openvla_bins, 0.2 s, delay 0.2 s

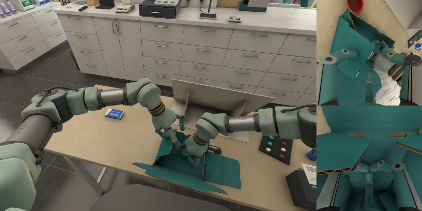R 135 236 704, -19 70 69, -71 39 -58, 4, tips 0 -9 131, 8 5 132, -9 5 133. L 72 126 633, 47 71 52, 67 -67 31, 66, tips 0 42 143, 35 -20 143, -36 -20 143. Base. Camera 670, 0 -70 -71

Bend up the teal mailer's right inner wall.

128 128 128 128 128 128 37 128 127 128 128 128 128 128 128 128 121 125 128 127 130 126 117 128 128 128 128 128 128 128 128 128 128 128 128
